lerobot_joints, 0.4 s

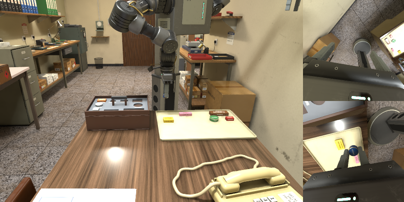R joints 67 63 -107 127 -64 -30 -88, 304 -371 132, 0 0 -100, -83 56 0, 29. L joints 142 31 -140 86 -77 44 130, 539 377 566, 0 0 -100, 0 -100 0, 110. Torso joints 912. Base. Camera 1045 -1031 489, -74 56 -37, 60 80 0
{"right_j1.pos": 66.8, "right_j2.pos": 62.8, "right_j3.pos": -107.1, "right_j4.pos": 126.9, "right_j5.pos": -64.0, "right_j6.pos": -30.4, "right_j7.pos": -87.5, "right_grip.pos": 26, "left_j1.pos": 142.3, "left_j2.pos": 31.0, "left_j3.pos": -140.2, "left_j4.pos": 86.1, "left_j5.pos": -77.0, "left_j6.pos": 43.8, "left_j7.pos": 130.3, "left_grip.pos": 100, "t1.pos": 911.9, "forward.pos": 0.0, "left.pos": 0.0, "turn_left.pos": 0.0}

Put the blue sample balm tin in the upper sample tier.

{"right_j1.pos": 65.9, "right_j2.pos": 83.2, "right_j3.pos": -105.8, "right_j4.pos": 131.6, "right_j5.pos": -60.0, "right_j6.pos": -27.2, "right_j7.pos": -104.6, "right_grip.pos": 19, "left_j1.pos": 142.3, "left_j2.pos": 31.0, "left_j3.pos": -140.2, "left_j4.pos": 86.2, "left_j5.pos": -77.0, "left_j6.pos": 43.7, "left_j7.pos": 130.4, "left_grip.pos": 100, "t1.pos": 911.9, "forward.pos": 0.0, "left.pos": -0.1, "turn_left.pos": 0.0}
